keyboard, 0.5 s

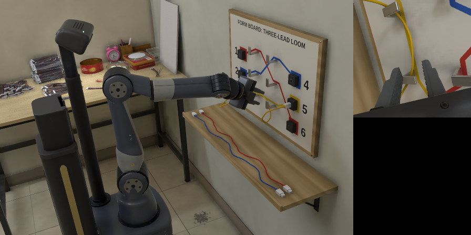R 250 634 1356, 68 49 54, 44 -87 24, 32. Base. Camera 844, -4 45 89, 100 9 0

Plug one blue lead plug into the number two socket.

> a8 r5 s5 x3
